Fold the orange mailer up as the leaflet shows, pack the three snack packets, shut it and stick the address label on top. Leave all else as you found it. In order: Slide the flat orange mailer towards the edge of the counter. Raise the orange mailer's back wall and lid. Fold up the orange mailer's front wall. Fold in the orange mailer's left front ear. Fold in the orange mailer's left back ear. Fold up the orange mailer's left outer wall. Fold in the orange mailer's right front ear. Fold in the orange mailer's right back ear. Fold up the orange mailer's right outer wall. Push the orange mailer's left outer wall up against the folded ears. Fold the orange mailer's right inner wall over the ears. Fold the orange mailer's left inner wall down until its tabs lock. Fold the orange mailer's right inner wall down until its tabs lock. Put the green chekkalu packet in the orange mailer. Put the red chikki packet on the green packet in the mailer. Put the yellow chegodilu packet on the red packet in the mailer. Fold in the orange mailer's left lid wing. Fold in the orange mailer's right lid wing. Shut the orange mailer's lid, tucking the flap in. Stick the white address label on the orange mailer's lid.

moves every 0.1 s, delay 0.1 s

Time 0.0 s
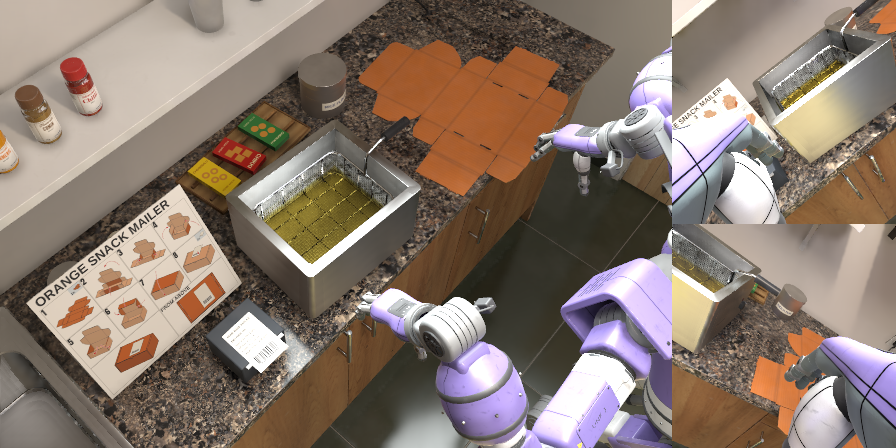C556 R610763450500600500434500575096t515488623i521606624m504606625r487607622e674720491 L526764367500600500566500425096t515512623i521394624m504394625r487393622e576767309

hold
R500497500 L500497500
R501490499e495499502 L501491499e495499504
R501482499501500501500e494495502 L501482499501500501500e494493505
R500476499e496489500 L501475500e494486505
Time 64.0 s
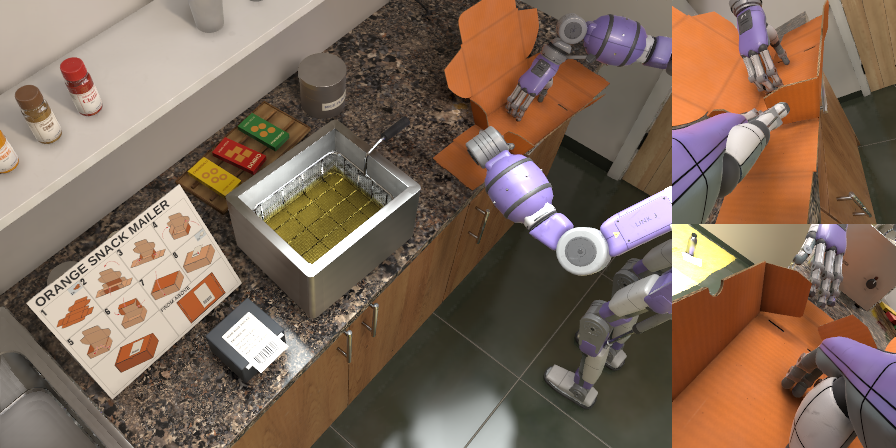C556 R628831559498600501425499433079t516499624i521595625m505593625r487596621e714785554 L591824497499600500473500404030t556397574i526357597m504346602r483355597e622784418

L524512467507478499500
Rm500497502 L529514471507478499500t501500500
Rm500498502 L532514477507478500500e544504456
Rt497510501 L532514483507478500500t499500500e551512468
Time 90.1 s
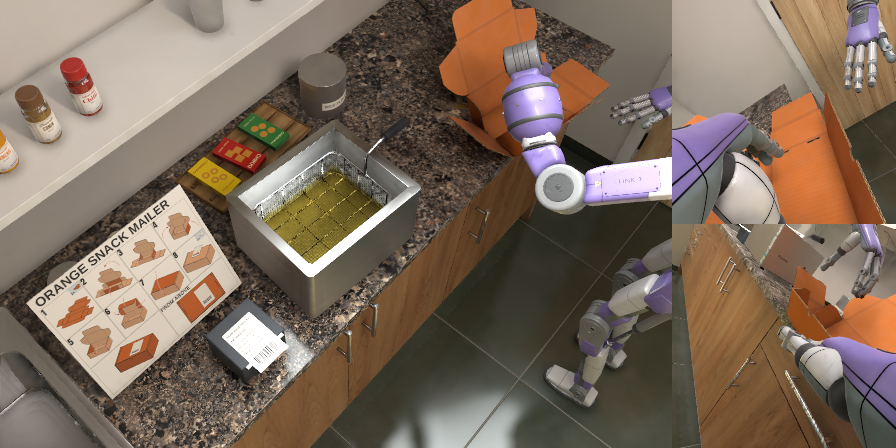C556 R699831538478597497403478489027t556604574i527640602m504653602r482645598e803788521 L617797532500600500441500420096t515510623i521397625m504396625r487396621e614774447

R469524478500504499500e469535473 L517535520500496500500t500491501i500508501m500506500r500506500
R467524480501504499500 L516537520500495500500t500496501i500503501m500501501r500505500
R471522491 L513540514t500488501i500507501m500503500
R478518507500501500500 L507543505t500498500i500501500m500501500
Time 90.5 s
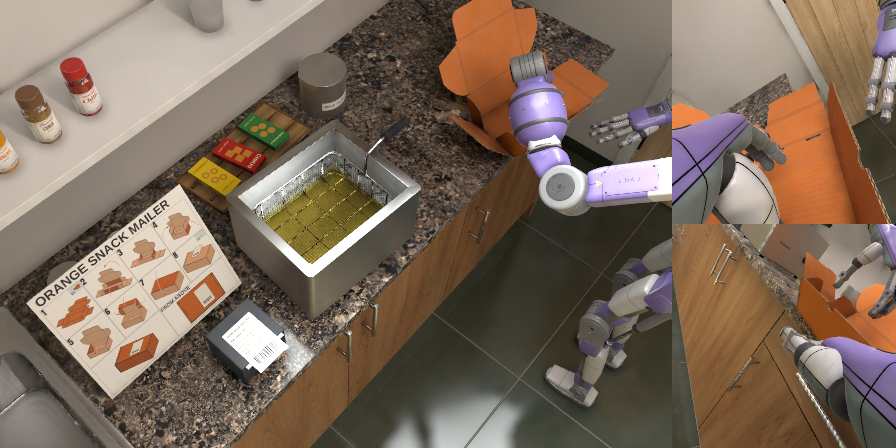C556 R687841531479598499402479494027t555604574i527640601m505653602r482645598e792799512 L623811540500600500445500416084t515502625i521404626m504402625r487403621e618779451

R484511516 L503541500t500490500i500505500m500504500
R488504516 L503534498t500505499i500498499m500501500
R490500513 L503525496
R490500512 L504518494
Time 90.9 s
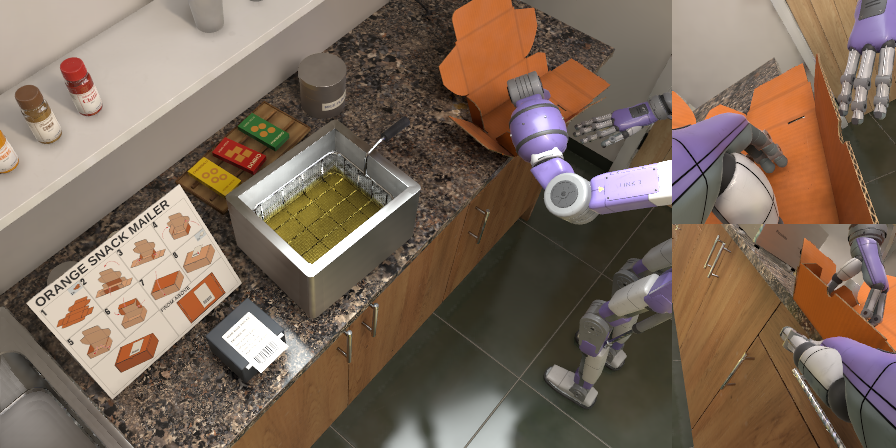C556 R681844537479598499402479494027t555604574i527640602m505653602r482645598e784804515 L625827540500600500445500416075t515497625i521407626m504405625r487404621e623785450

R493500508 L503509495
R497500504 Li500499500
L500500500
hold
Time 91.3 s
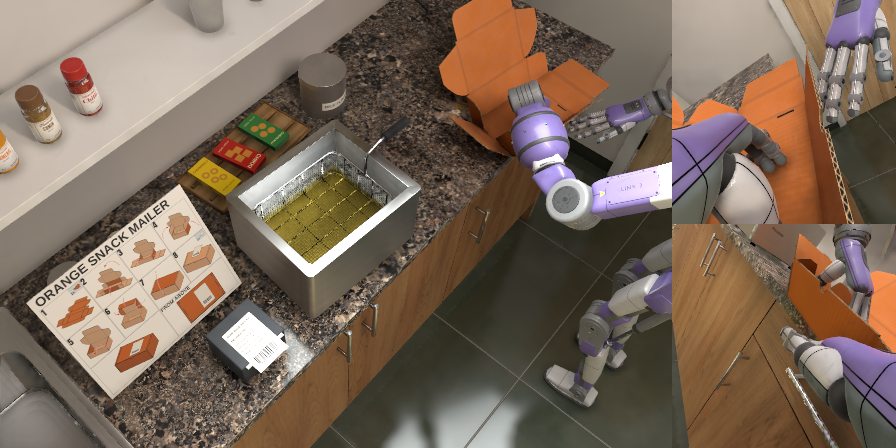C556 R678844540479598499402479494027t555604574i527640602m505653602r482645598e781805519 L626830538500600500445500416081t515501624i521405625m504405625r487404621e624787448

hold
R500500502 L501500498
R499500505500499500500 L503500496
R499500507500498500500 L505500495500499500500
R502500507500496500500 L506500496500497500500
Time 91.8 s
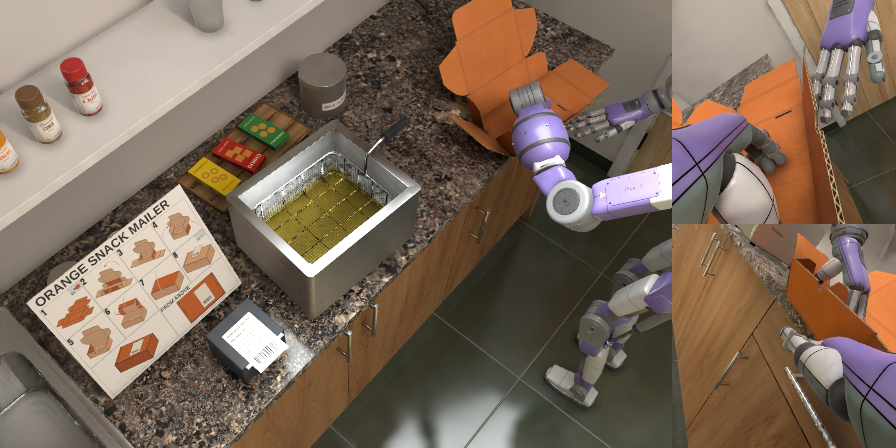C556 R678844541479598499402479493027t555604574i527640602m505653602r482645598e781804520 L627830537500600500445500416081t515501624i521405625m504405625r487404621e624788447

R503500508500495500500 L506500496500495500500
R503500509500495500500 L506500497500494500500
R504500508500494500500 L506500498500493500500
R503499508500494500500 L507500499500493500500
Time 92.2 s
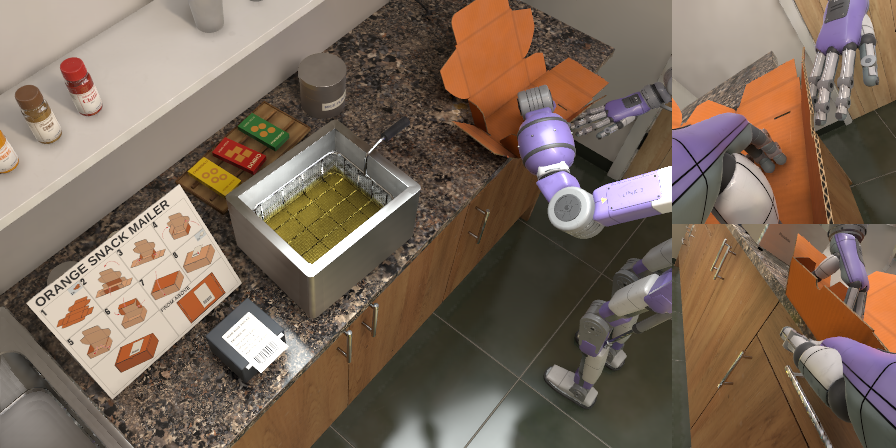C556 R679845544479598497403479486027t555604574i527640602m505653602r483645598e781803525 L630830536500600500452500412081t514501624i521405625m504405625r487404621e625789444

R502500506 L505500499500495500500
R502500502500499500500
R511499493e511497492 L493498506500501500500
R525498483e526491485 L483496514500504500500t501501501
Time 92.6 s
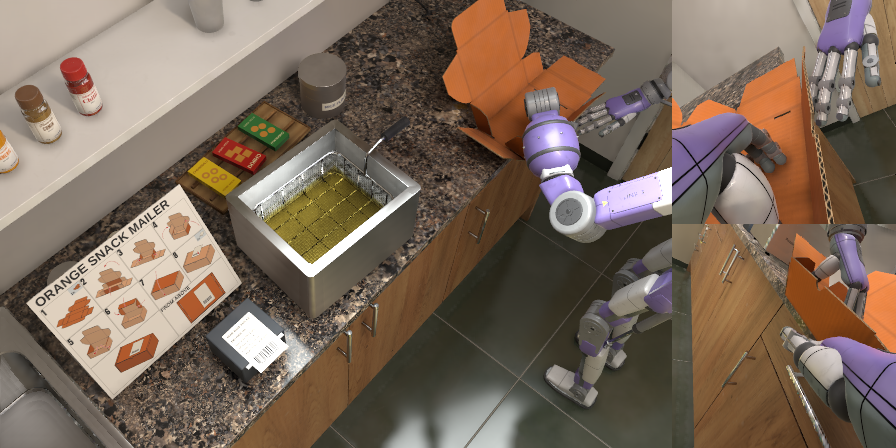C556 R681844546479598496404479482027t555604574i527640601m505653602r482645598e782801529 L631830536500600500457500410081t515501624i521405625m504405625r487404621e626790442

R536496491500500501500e535481490 L480495517500508500500
R540495509500499501500e536473502 L481497514500512500500
R541494523499498502500e533468510 L482497513500514500500t500499500
R541494527499499502500e528469509 L483499511500514500500
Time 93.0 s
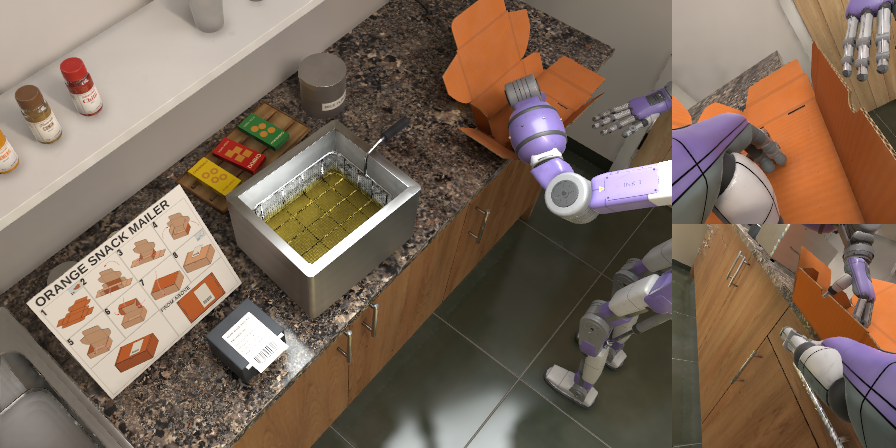C556 R696842546478597496404477481027t555604574i527640601m505653602r482645598e795793526 L623829542500600500445500417082t516502625i521405625m504405625r487404621e624786451

R528496519 L488499508500510500500
R512498508500500500500
hold
hold
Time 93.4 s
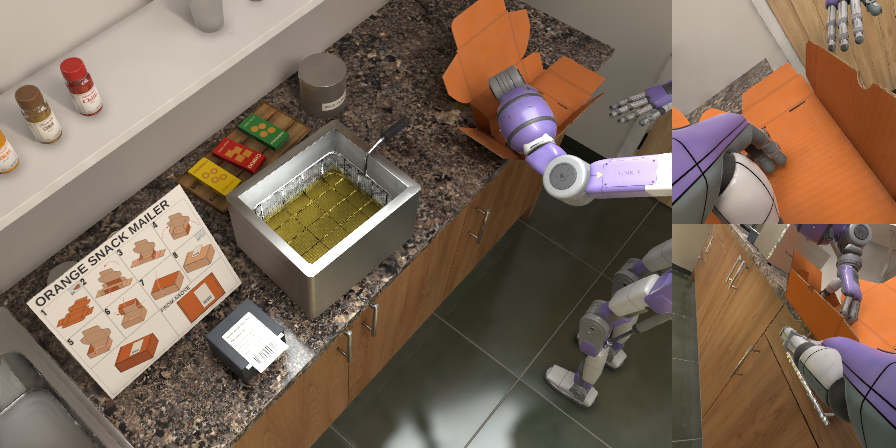C556 R705841552476597495405475481027t555604574i527640601m505653602r482645598e803785528 L619828545500600500435500424081t516501625i521405625m504405625r487404621e623782459

R505500504500501500500 L501508500500501500500
R507500508500503500500 L503514501
R493505503 L503515501
R478511496 L501513500
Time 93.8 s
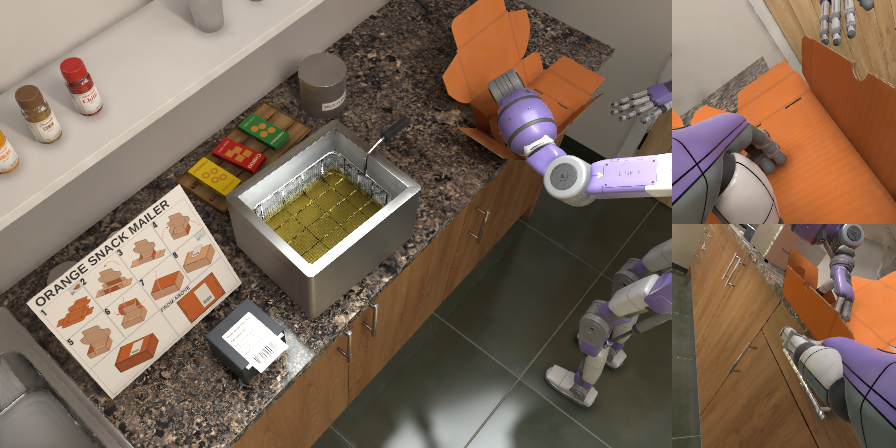C556 R707841554476597496405476483027t555604574i527640601m505653602r482645598e804784528 L619831545500600500435501424082t516502625i521405625m504406625r487404621e624783459

R481509497 L500513499t499498500
R491504499 L499513498m500497501
Lt499496500m500496501
Lt498495500m499495502
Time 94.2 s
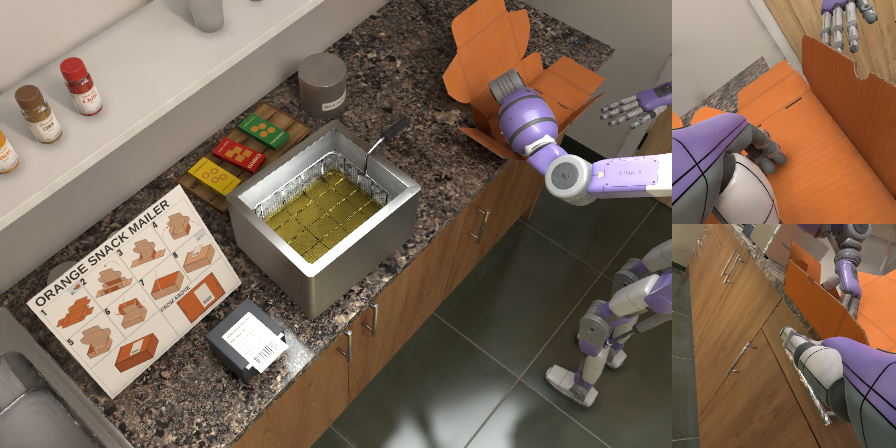C556 R701844552476597496404476483027t555604574i527640601m505653602r482645598e799788529 L620831545500600501435500424083t516504624i521405625m504408624r487404621e624783460

hold
Lt498494501m499494502
R498499503 Lt498494501
R498499504 Lt498494501m499494502
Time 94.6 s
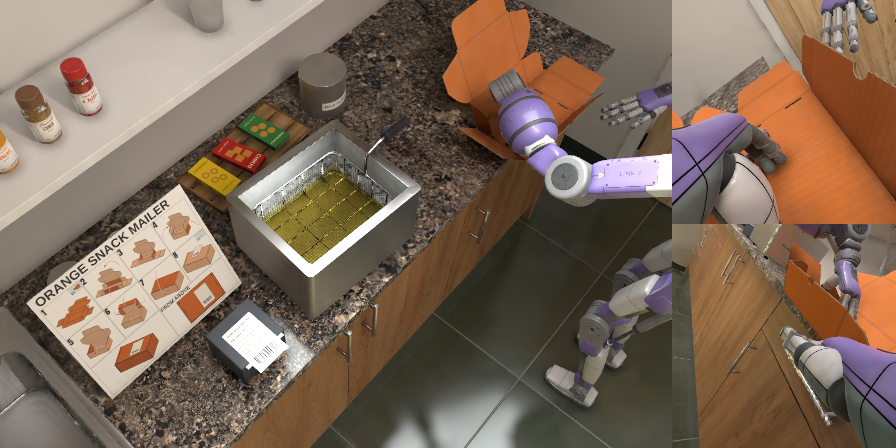C556 R701844552476597496404476483027t555604574i527640601m505653602r482645598e799788529 L619831545500600501435501424083t516503624i521405625m504407624r487404621e624783460

R498499503 Lt498493501
Lm499493502
Lm499493502
Lt497493501
R497498505 Lt497492501m499493502
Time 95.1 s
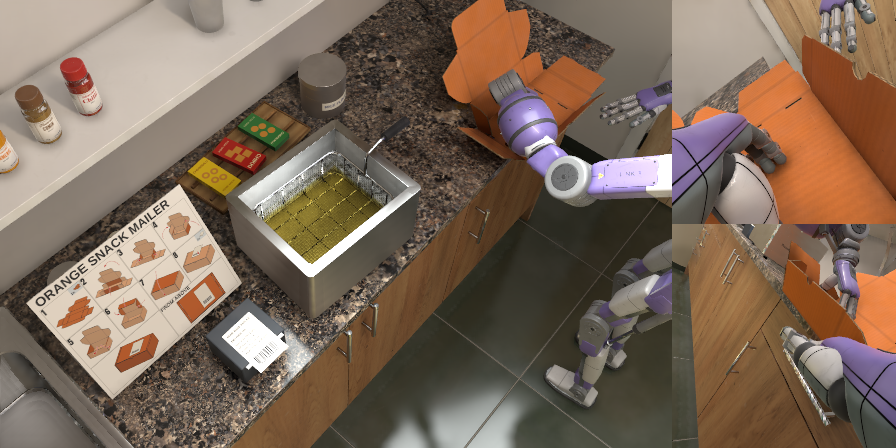C556 R701844553476597496404476483027t555604574i527640601m505653602r482645598e799788530 L619831545500600501435501424082t516503624i521405625m504406625r487404621e624783460

R493492517500499498500
R489487528501497496500 Lm499492502
R484484532501494495500
R482484530501492494500 Lt497492501
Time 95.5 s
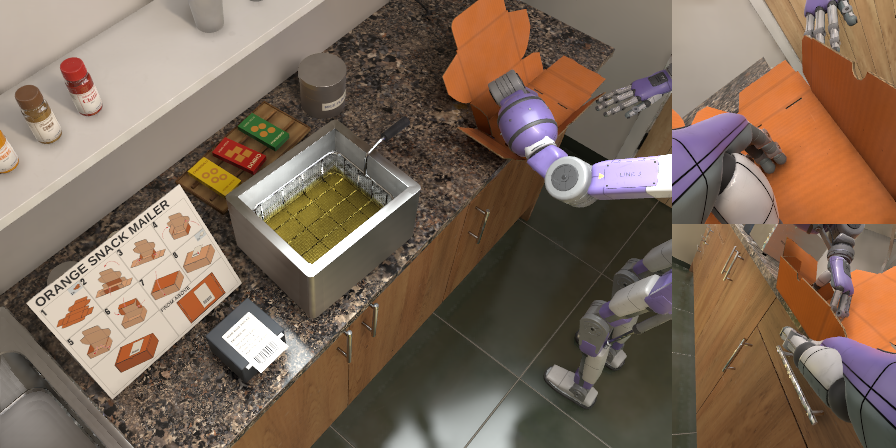C556 R698840560480598497404480480027t555604574i527640601m505653602r482645598e796788536 L619831545500600501435501424082t516502624i521405625m504406626r487404621e624783459

R482484529502491494500 Lm498492501
R481485528502490494500
R477486525502489494500
R474489520502487494500r498501498 Lt497492501m498491501
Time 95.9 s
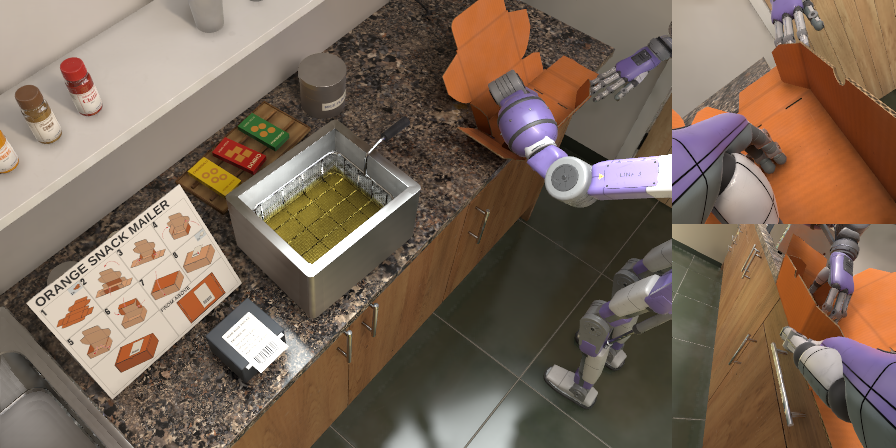C556 R690833572490599497407489465027t555604574i527640601m505653602r484644599e784787550 L619831545500600501435501424081t515502624i521405625m504406626r487404621e624783459

R470491516503485494500
R467491512503484494500
R467492507504484494500 Lm498491500
R469493499504484494500m498502498r501500501
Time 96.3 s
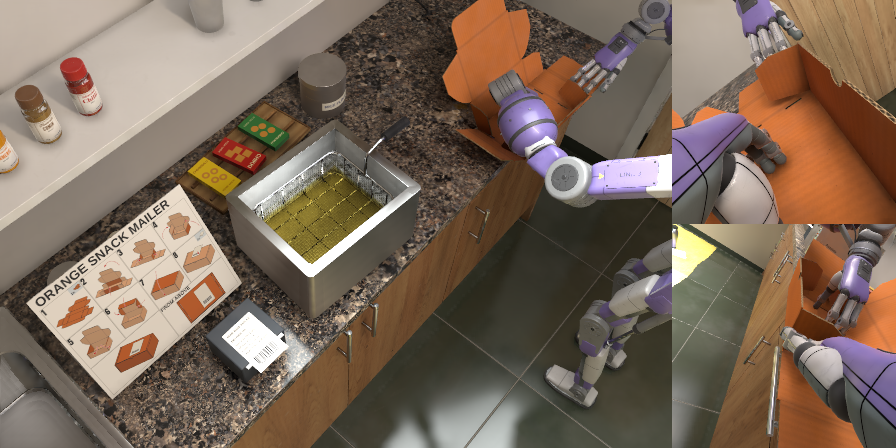C556 R678829578499600500417499444027t555604574i527640601m505652603r482645597e764787561 L619831545500600501435501424081t515502625i521405625m504406626r487404621e624783459

R471495489504484494500
R476496485504487496500 Lt496491500m499491500
R487498490503493498500 L500514500499501500500
Ri501504495m501499500
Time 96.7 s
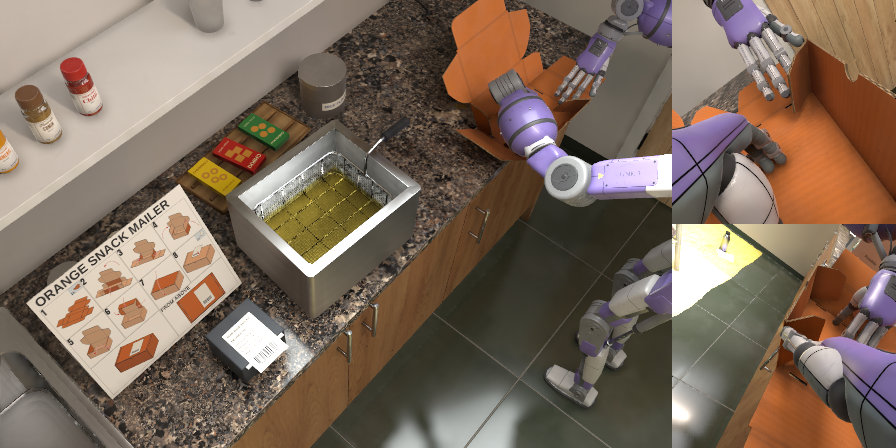C556 R668827573505600506430508429027t555604574i526639602m504654601r483645598e747786564 L619831545500600501435501424082t516501624i521405625m504404625r487404621e624783460

R499501501i501505494 Lm499492501
R503501506499502500500
R513498522499507501500i501505493 Lm499493501
R522495537499511501500i502504494
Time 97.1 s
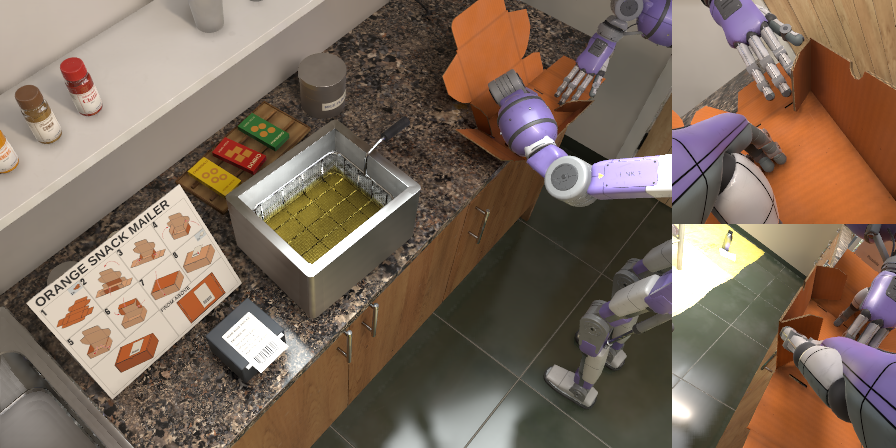C556 R669826574506600506429508430028t555604574i526642599m505653602r483645598e747785564 L619831545500600501435501424082t516501624i521405625m504404625r487404621e624783460

R525495545499511501500i501504494 Lm499493501
R522498547499510500500i500502497 Lt495492501
R517500549500512499500 Lm499493502
R509502548501513499500
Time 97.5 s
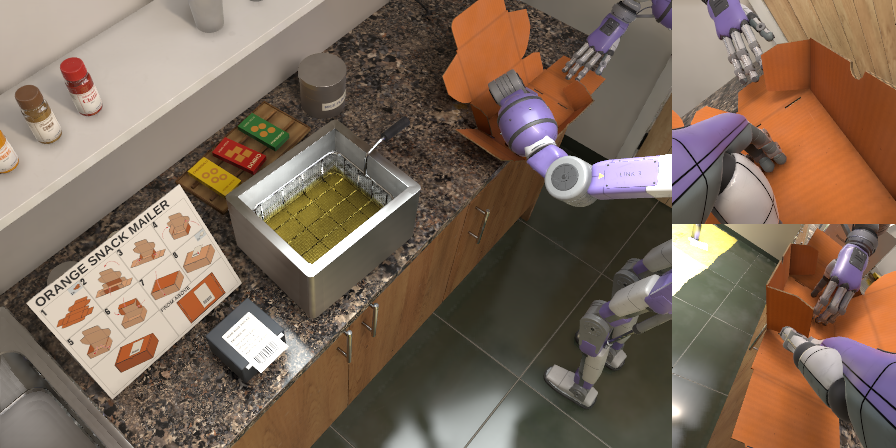C556 R679825593506600504419507442029t555604574i527643598m505653602r483645598e753781567 L619831545500600501435501424082t516501624i521405625m504404625r487404621e624783460

R494505543501512499500 L501514500m499493501
R480507540501511499500 Lt494492500m499493501
R469509533503510499500
R464508526504509500500
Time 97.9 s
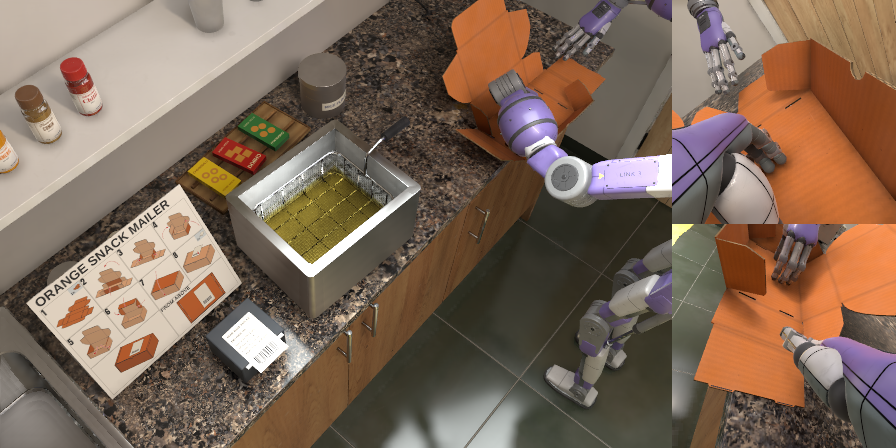C556 R673827612507600504409508460028t555604574i526642599m505653602r483645598e740776570 L619831545500600501435501424082t515501624i521405625m504405625r487404621e624783459

R465507512503506500500
R469505499502504500500
R471504487
R477503484500500501500 Lt495492501
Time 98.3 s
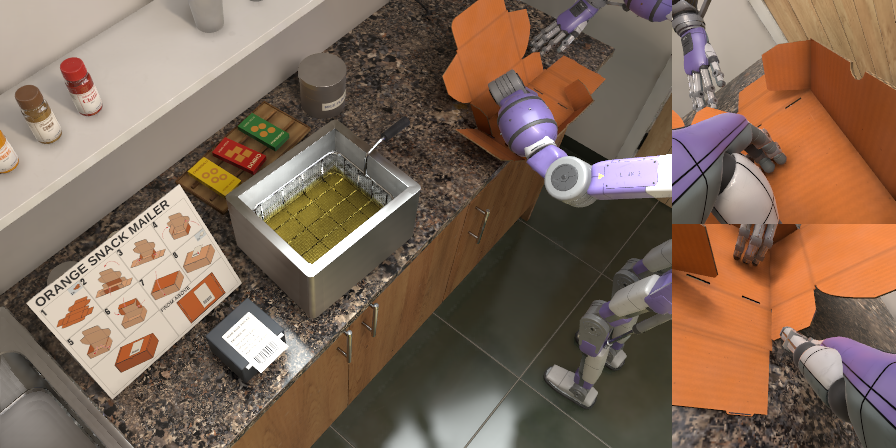C556 R662829614508600506406509466028t555604574i526642599m505653602r483645598e730774570 L619831545500600501435501424081t515501624i521405625m504405625r487404621e624783459

R487502490
R495501498500499500500i501502497 Lm500494501
hold
Ri501503496
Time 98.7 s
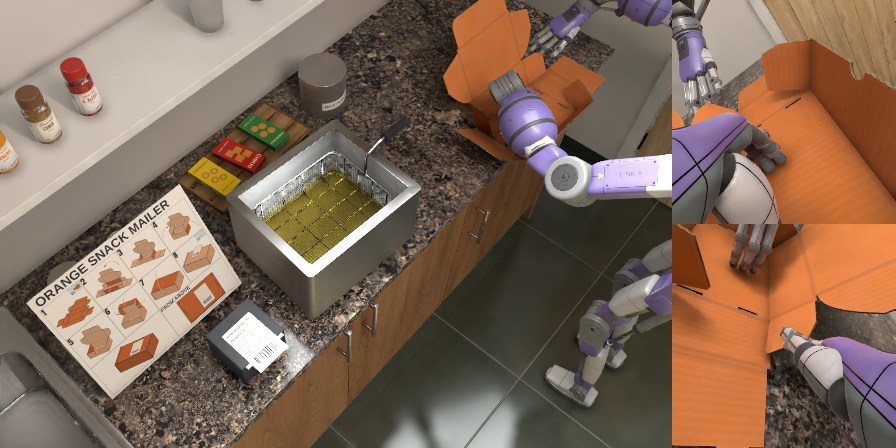C556 R657829610507600506407509465028t555604574i526641600m505653602r483645598e728775568 L619831545500600501435501424081t515501625i521405625m504405625r487404621e624783460

Ri501503495
R499502501i501503494
R499503501 Lt495492500
R499503501i501502495
Ri501500498
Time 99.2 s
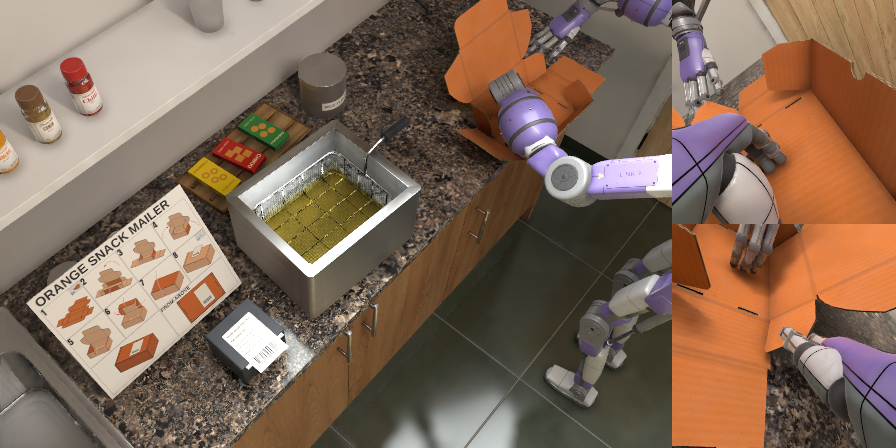C556 R657829610507600506407509465029t555604574i527643596m505653602r483645598e727776568 L619831545500600501435501424081t515501624i521405625m504405625r487404621e624783459

Ri501501498
Ri501501499
R500501501
R507499496500498499500 Lm500494500
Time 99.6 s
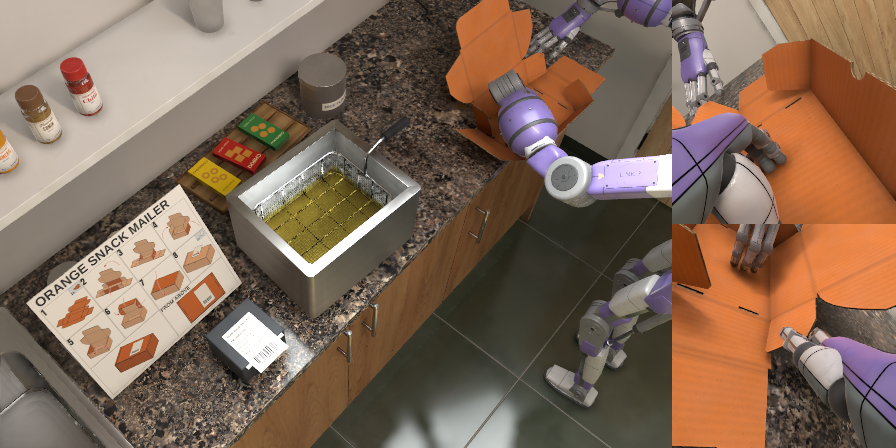C556 R657829610507600506407509465029t555604574i527644594m505653602r483645598e727776568 L619831545500600501435501424081t515501624i521405625m504405625r487404621e624783459

R516496489499496497500i500500501
R520494484499494496500
R518494481500494497500 Lm499494501
R512495477500494497500i501499501
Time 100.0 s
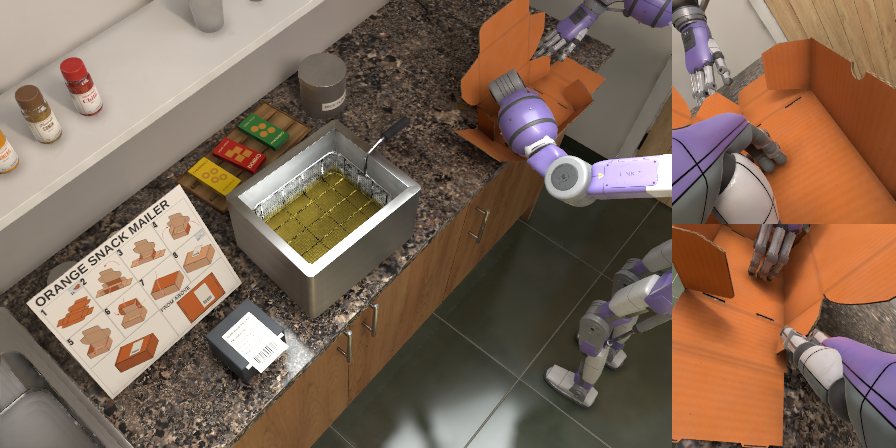C556 R663827605510599506409512461030t555604574i527645594m505653602r483645598e735778568 L619831545500600501435500424081t515501624i521405625m504405625r487404621e624783460

R506497475499495498500i501499502
R500499473499496498500i501499502
R495500472500496498500i501499502
R488500474500496498500i502499502
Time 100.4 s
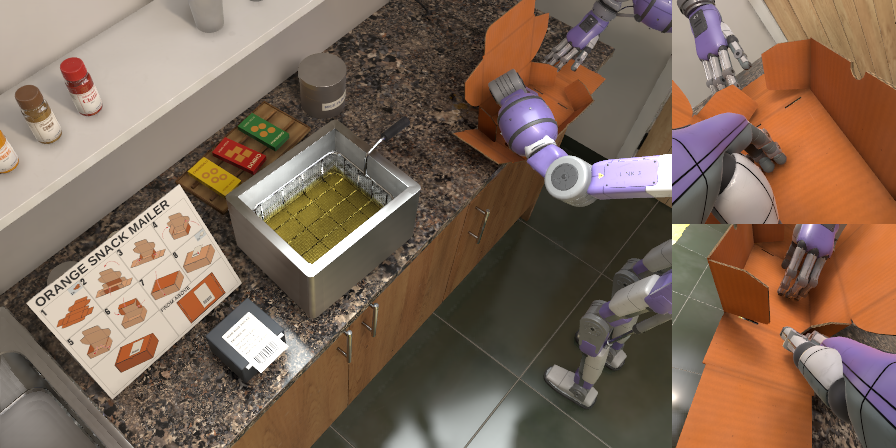C556 R667825593513599508413515454029t555604574i526643597m505653602r483645598e742782567 L619831545500600501435500424081t515501624i521405625m504405625r487404621e624783460

R481501478500496498500 Lm500495502
R475502483500497499500i500501500m501499502
R472503488500498500500
R479503493i499501499m500502499
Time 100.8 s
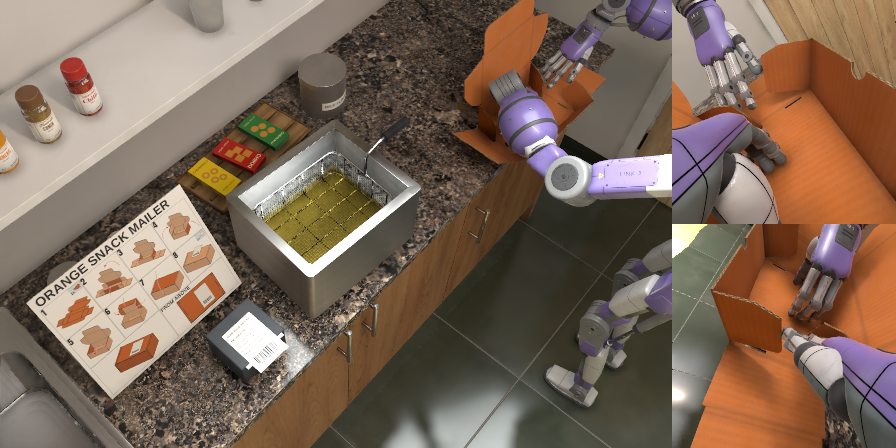C556 R660825584515599509415517450028t554604574i528643598m504652603r483645598e738783565 L619831545500600501435501424081t515501624i521405625m504405625r487404621e624783460

R489501498i500500499r499500499
Ri500500499
R500501502i500500499r499501498 Lt496493501
R516498503498503502500
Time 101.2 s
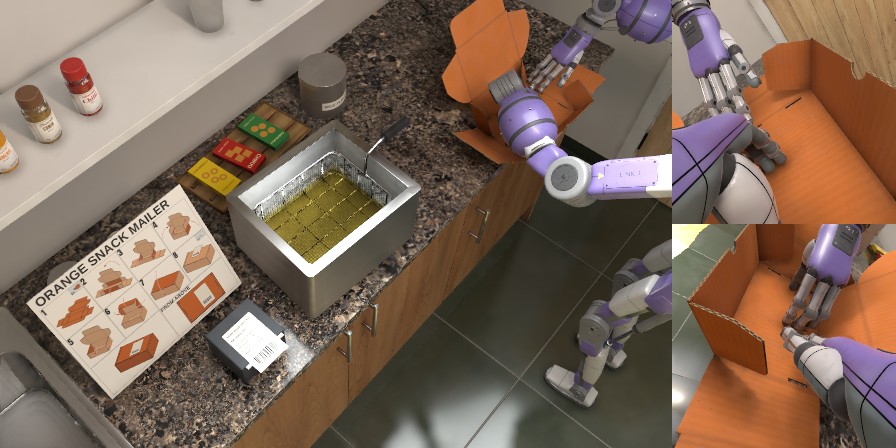C556 R655826582514599509415517449029t555604574i527643597m504654602r483644598e733783564 L619831545500600501435501424081t515501624i521405625m504405625r487404621e624783460

R539495505496508506500
R554497506496514509500m500497503
R557500506496519509500m500500499
R551504499496521509500m500501499r500500501
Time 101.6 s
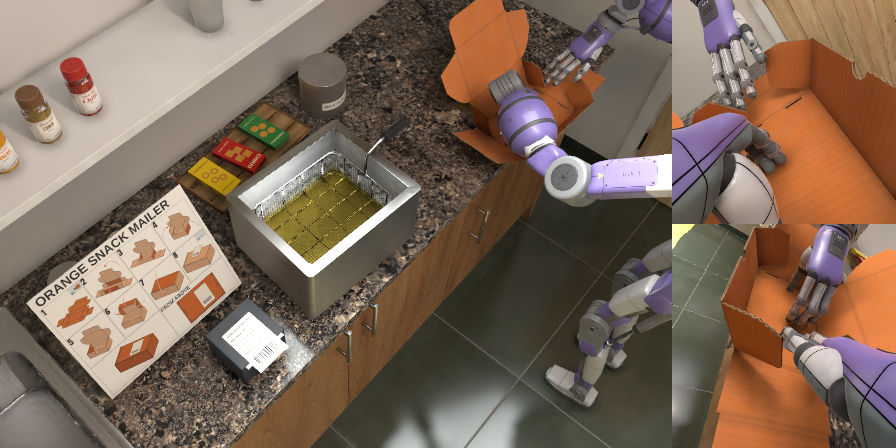C556 R668824583507600504409508459029t555604574i527643597m504653603r482645597e751786564 L619831545500600501435501424081t515501625i521405625m504405626r487404621e624783460

R543507490497522508500
R535511480499522507500
R529513473499522507500m500501499 Lm499494500
R525514468499522508500m500501498
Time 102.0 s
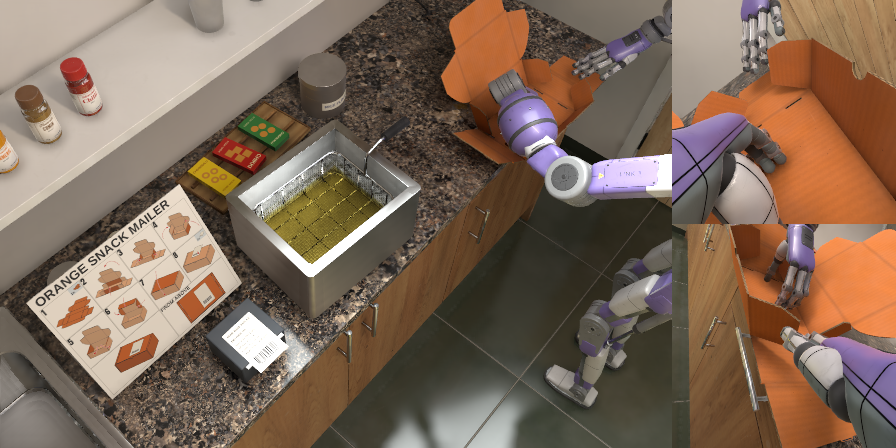C556 R687826579495600501401495490029t555604574i527643597m504654602r482645598e780785554 L619831545500600501435501424081t515501625i521405625m504405626r487404621e624783460

R520514467500522508500
R514515466501523506500 Lt496493500
R508516466501523505500m500501498 Lm500494501
R505517465502523505500m500502497 Lt497493500
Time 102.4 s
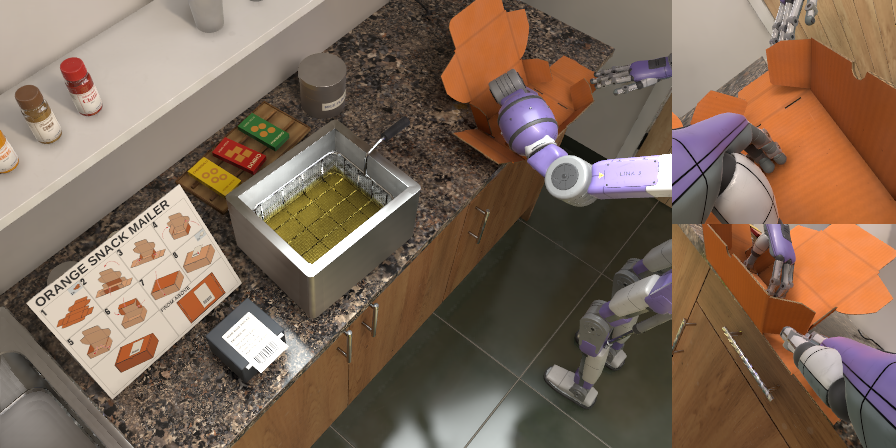C556 R696832564484599504404483523028t555604574i527643597m504652604r482645598e796789532 L619831545500600501435500424081t515501625i521405625m504405625r487404621e624783460

R504517466502522505500e487524404
R503512476502516503500m500503497e487512429
R500505490501507501500e493503469
Rm500503496
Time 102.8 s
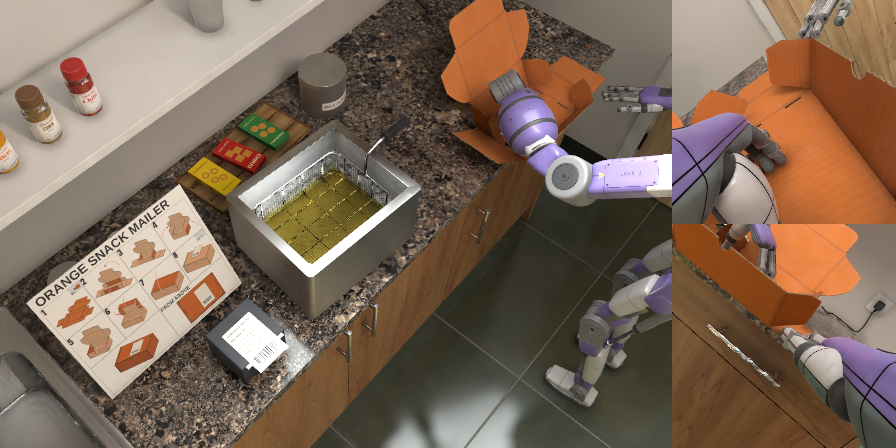C556 R698837551479597513417475551028t555604574i527643597m504652604r482645598e793799497 L619831545500600501435501424081t515501624i521405625m504404625r487404621e624782460

R499502502
Rm500500499
R497500507500493499500m500499501 Lm499495502
R494498515500484497500
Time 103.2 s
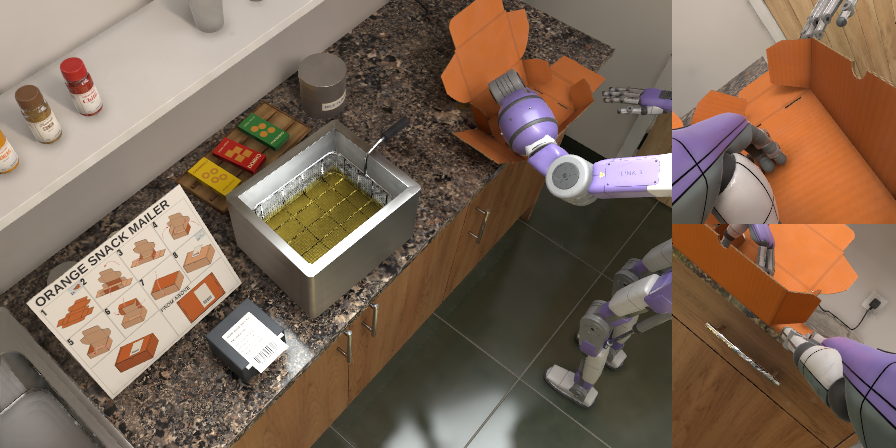C556 R698838551479597513418475552029t555604574i527643597m504654601r482645598e793799496 L619831545500600501435501424081t515501624i521405625m504405625r487404621e624782460

R492497521499479496500
R492496522498477496500
R492496522499477497500
R492496522499478497500e496469565
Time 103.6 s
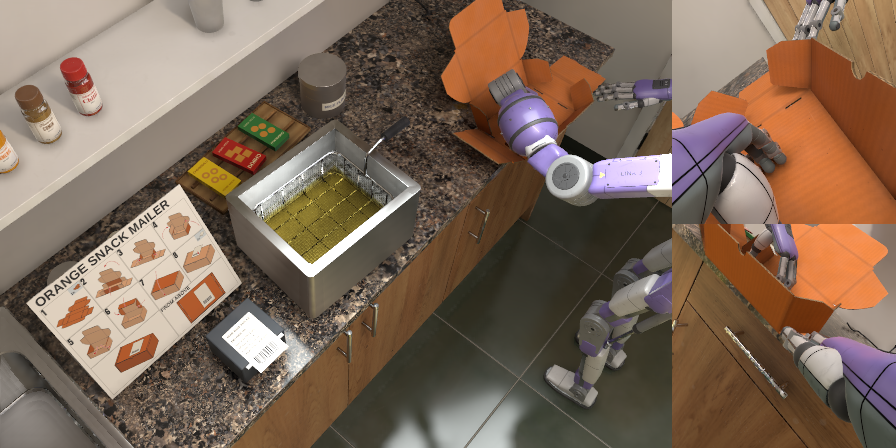C556 R696837557481598507406480527029t555604574i527643597m504653602r482645598e797792523 L619831545500600501434501424081t515501624i521405625m504405625r487404621e624782460

R492496522499478496500e489472556 Lt497493501
R492496522499478496500e485476547
R491495523499479496500e479486537 L501514499498500500500
R489495522499479496500
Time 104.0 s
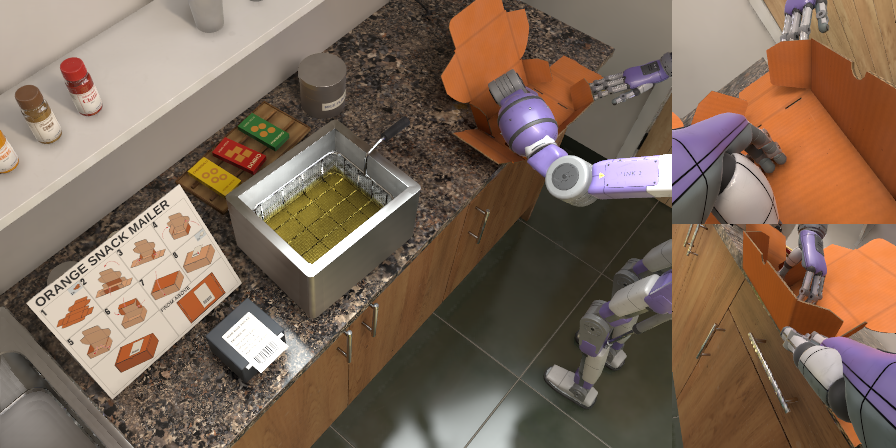C556 R692835567486599501401486490029t555604574i527643597m504653602r482645598e791779552 L619831545500600501435501424081t515501624i521405625m504405625r487404621e624783459

R483495518500480495500
R476493516501481495500
R473492515502482494500 Lm500494501
R472492514502483493500
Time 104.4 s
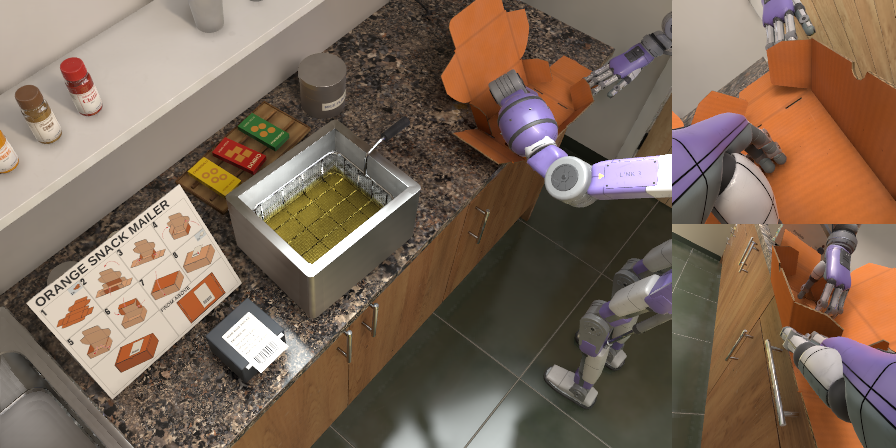C556 R685832574493600498408493462029t555604574i527643597m504653602r482645598e774782561 L619831545500600501435501424081t514501624i521405625m504405626r487404621e624783459

R472495512502485494500
R473499509502487496500 Lt498493501
R473501506502488497500
R473501505502489497500
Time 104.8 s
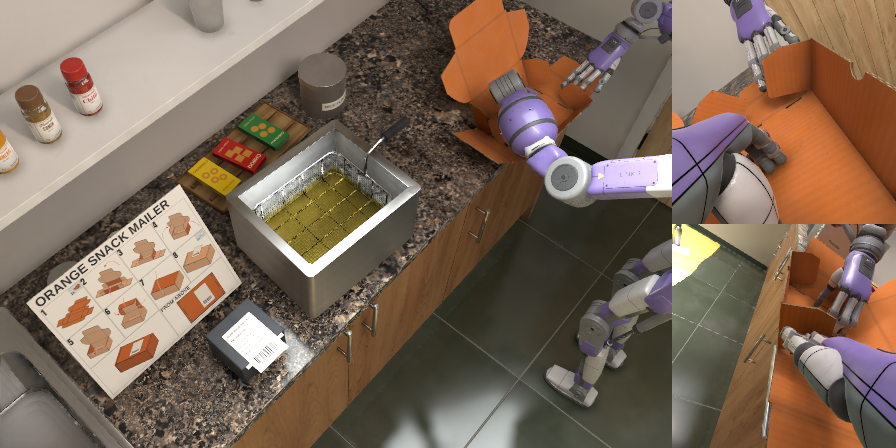C556 R674830578501600501418501442029t555604574i527643597m504653602r482645598e755783565 L619831545500600501435501424081t515501625i521405625m504405625r487404621e624783459

R475501501503490497500
R479502494503492497500m500501499 Lm499494500
R485503489502493498500i500500501m500500499
R491504486502495499500 Lt498493500
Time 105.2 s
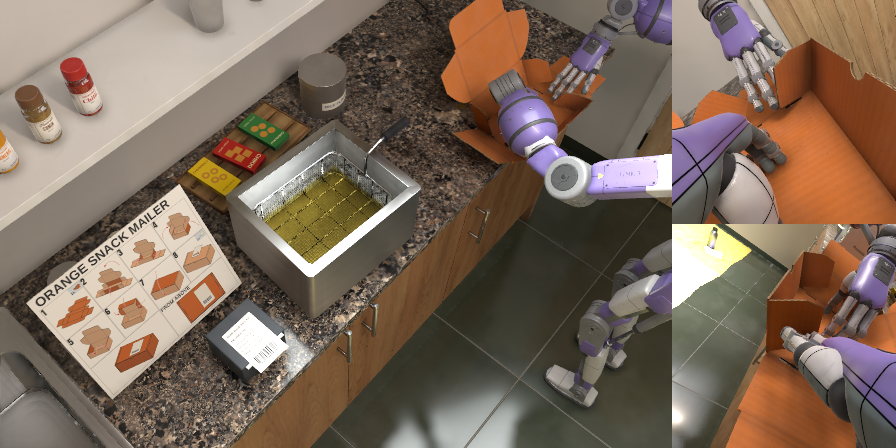C556 R665830578505600505427507432029t555604574i527643597m504654602r482645598e745783566 L619831545500600501435501424081t515501625i521405625m504405625r487404621e624783459

R496506485 Lm499494501
R499507485i500501499 Lt499493500
R500506490
Ri501501498
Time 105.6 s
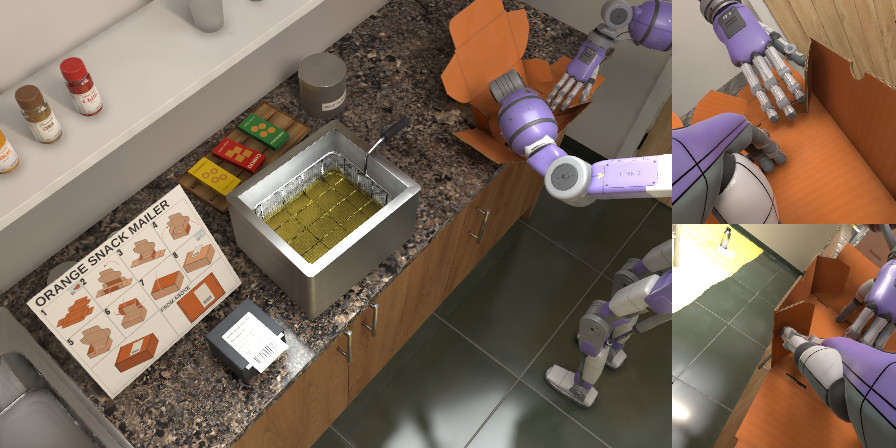C556 R663832571505600507430508429029t555604574i526644597m504653601r482645598e744785564 L619831545500600501435500424081t515501624i521405625m504405625r487404621e624783460

R499502500t501500500m500500501
R499501501500500499500i501500500
Lt499493501
Rt501500500i500501498
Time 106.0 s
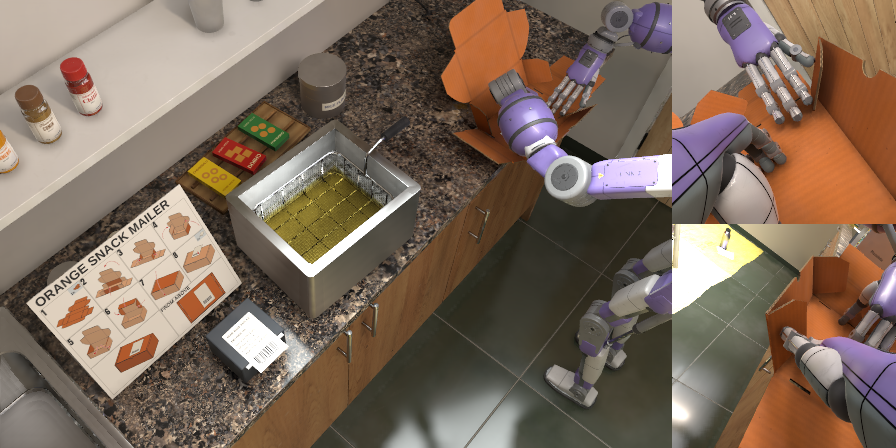C556 R663832570506600506430509429029t555604574i527643598m504653602r482645598e744785564 L619831545500600501435500424081t515501624i521405625m504405625r487404621e624783460

Rt502499500i500501498 Lm499495502
Ri500501497 Lt500493501
Ri501502496
R508495510499503501500i501502496 Lt500493501
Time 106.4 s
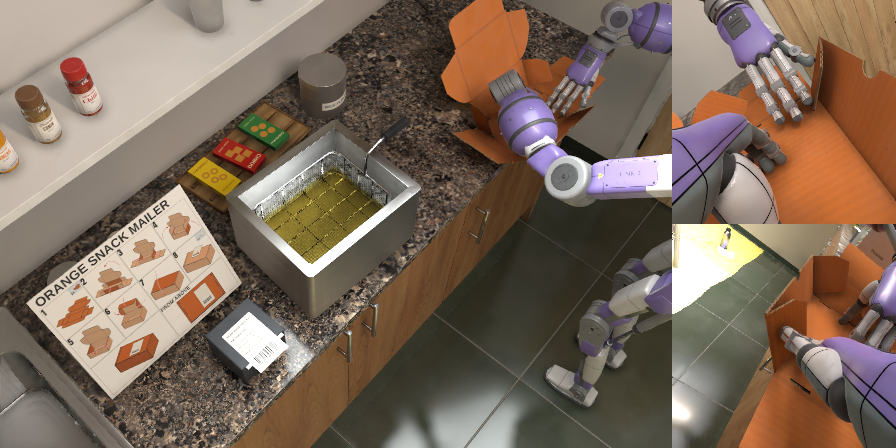C556 R663832570506600507430509429029t556604574i526642599m504653602r482645598e744785564 L619831545500600501435501424081t515501624i521405625m504405625r487404621e624783460

R521485523499508501500t500500499i501502495
R529484526498513502500t499501500i501503494
R532490520498518503500i501503495
R532496514498520503500i500500501
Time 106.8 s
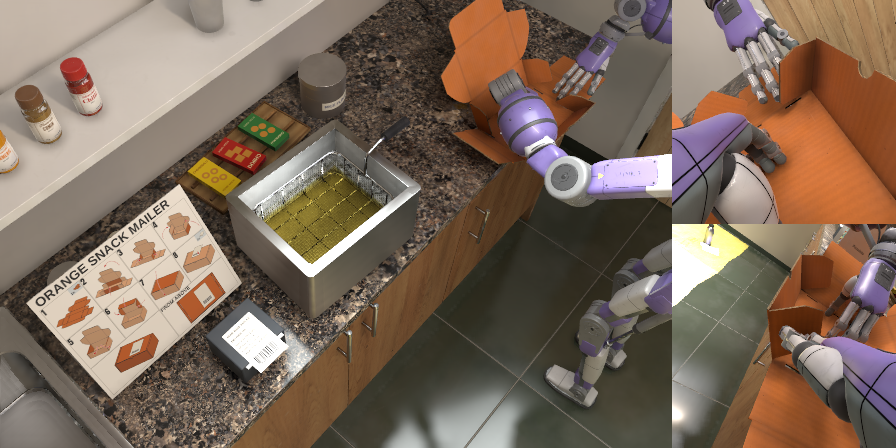C556 R671827577504600504422506437030t556604574i527644596m504653602r482645598e753783566 L619831545500600501434501424081t515501624i521405625m504405625r487404621e624783460

R533498512498521503500
R529500506498522504500 Lm499494501
R525503498498522505500 Lt500492501
R519506489499521505500
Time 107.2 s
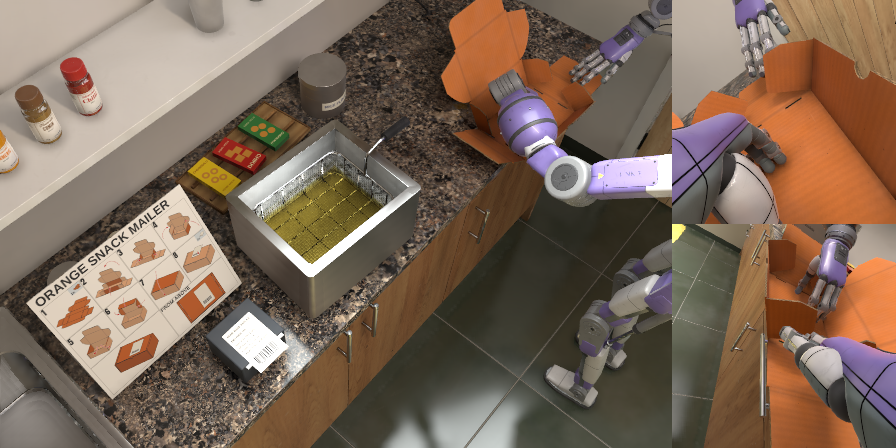C556 R684826581500600501406500465029t556604574i527644596m504653602r482645598e773779563 L619831545500600501434501424081t515501624i521405625m504405625r487404621e624783460

R516507483499521505500
R514508479499521506500
R513508479499520506500
R512510476500520506500
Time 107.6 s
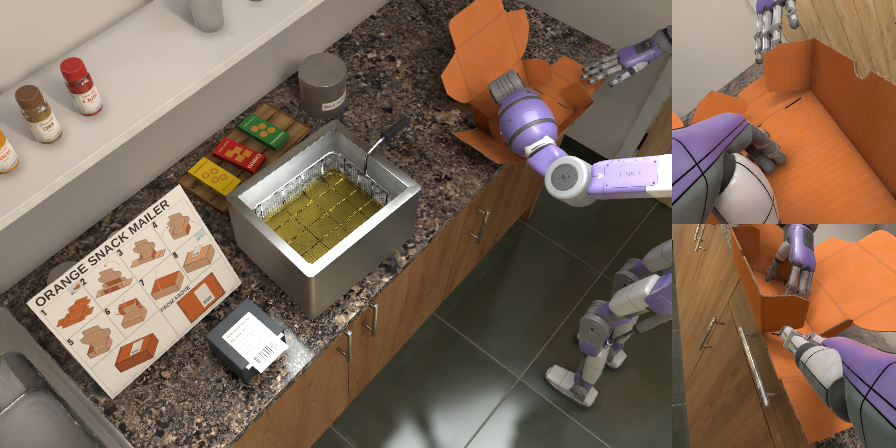C556 R692828574492600501400492496029t556604574i527644597m504653602r482645598e790775556 L619831545500600501434501424081t515501624i521405625m504405625r487404621e624783460

R510511474500520505500 Lt501492501
R507513471500521505500e514538440
R505515470502521505500
R504516470502521505500
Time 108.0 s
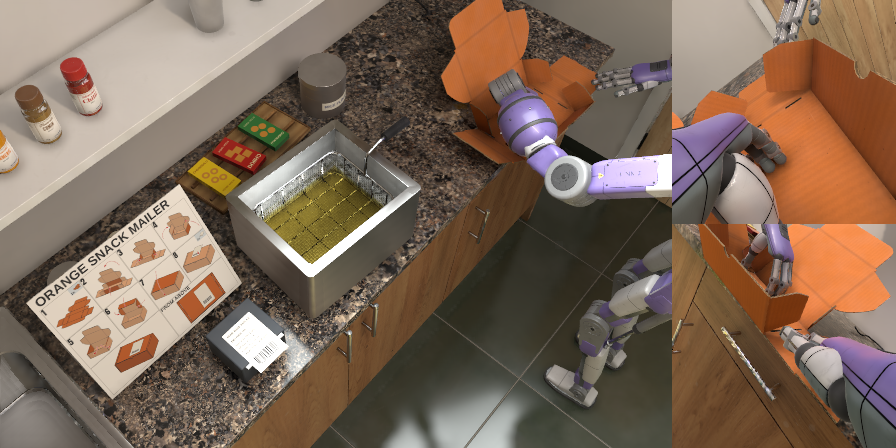C556 R696832563483599505405483526029t556604574i527644597m504653602r482645598e799783538 L619831545500600501434501425081t515501624i521405625m504405625r487404621e624783460

R503516469502521505500
R501511478502515502500 Lt501491502
R500505490501507500500
Lt501492501
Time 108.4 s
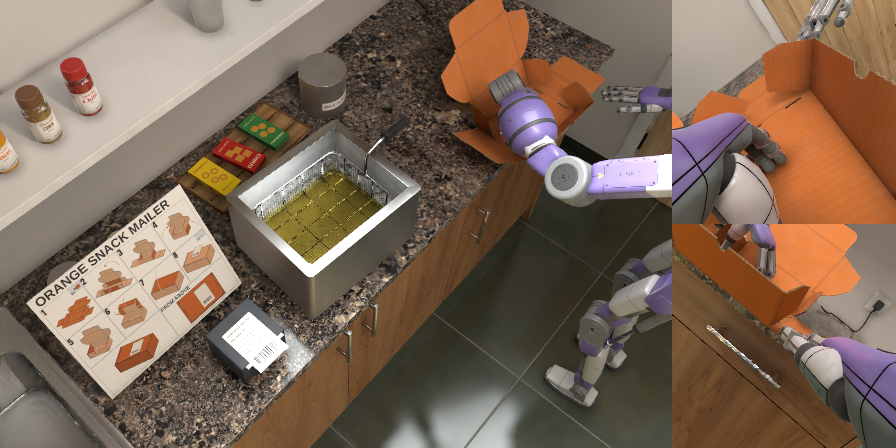C556 R698838550479597513418475552029t556604574i527644597m504653602r482645598e796797503 L619831545500600501434501425081t515500625i521405625m504404626r487404621e624783460

Lt501495500
R499502501 Lt500494501i500504501m499500500
R496515498501502501500 Lt500487501i500508501m500503500
R491534495502506503500 Lt500486501i500508501m500504500
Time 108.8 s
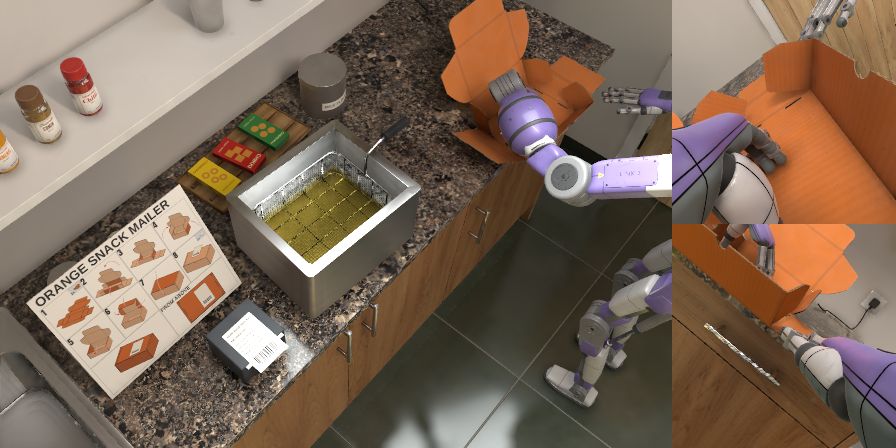C556 R698838550479597514418475552029t556604574i527644597m504653602r482645598e795797501 L619831545500600501434500425080t515501625i521407626m504406625r487404621e624783460

R486538494502507503500 Lt500486501
R483527499502505503500 Lt500488501i500504501
R480516506 Lt500490501i500503501m500502501
R479509510501501501500 Li500503500
